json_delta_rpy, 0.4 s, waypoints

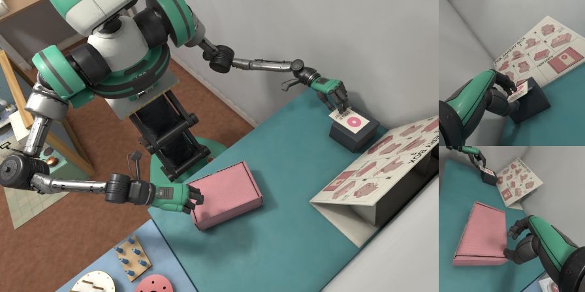R 538 -123 899, 4 19 -98, 62 76 18, 30, tips 15 24 124, 23 69 125, 6 69 125, -10 40 66, -21 39 60. L 584 495 826, 73 -1 -69, -69 2 -73, 20, tips 15 -29 124, 24 -65 125, 6 -64 125, -10 -40 66, -22 -39 60. Camera 921 -145 1633, -53 23 -82, 60 78 -17

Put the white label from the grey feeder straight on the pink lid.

{"right": {"position": {"x": -0.6, "y": 0.0, "z": -0.5}, "rotation": {"roll": 0.0, "pitch": -0.1, "yaw": -0.2}, "thumb": {"thumb_x": 0.0, "thumb_y": -0.1, "thumb_z": 0.0}, "index": {"index_x": 0.0, "index_y": 0.1, "index_z": 0.0}, "middle": {"middle_x": -0.1, "middle_y": -0.1, "middle_z": 0.0}, "ring": {"ring_x": -0.2, "ring_y": 0.1, "ring_z": -0.8}, "little": {"little_x": 0.3, "little_y": 0.3, "little_z": -0.3}}, "left": {"position": {"x": 0.0, "y": -0.1, "z": -0.2}, "grip": 0.07, "thumb": {"thumb_x": 0.0, "thumb_y": -5.8, "thumb_z": 0.0}, "index": {"index_x": 0.0, "index_y": 6.9, "index_z": 0.0}, "middle": {"middle_x": 0.0, "middle_y": 7.7, "middle_z": -0.1}, "ring": {"ring_x": 0.0, "ring_y": 0.7, "ring_z": 0.0}, "little": {"little_x": 0.2, "little_y": -0.4, "little_z": -0.2}}}
